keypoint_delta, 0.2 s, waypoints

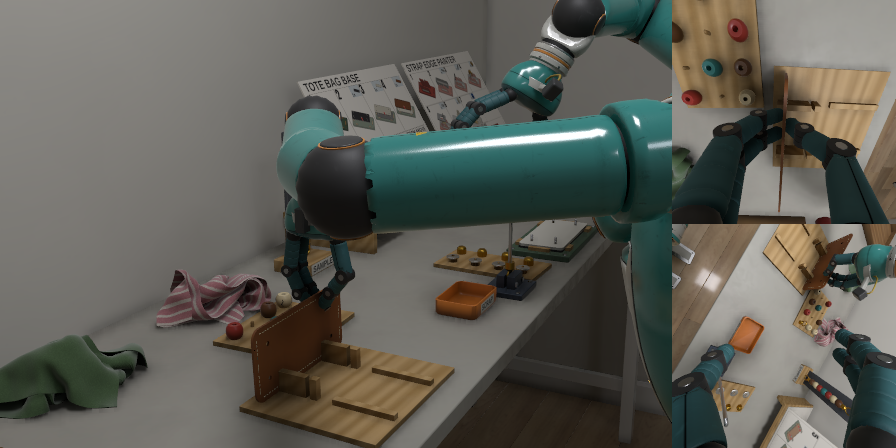R 220 230 1168, -53 84 -12, -83 -55 -12, 112, tips 0 -65 145, 12 64 147, -12 64 147. L -34 387 1025, 0 100 0, 85 0 -52, 0, tips 0 8 145, 12 -7 146, -12 -7 146. Base. Camera 484, -1 27 96, 100 3 0

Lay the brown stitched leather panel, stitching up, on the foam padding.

R490505478490501499492485488t500500500i500500500m500500500 L499500500501500501501500501t500489495i500507497m500509496 B500500500
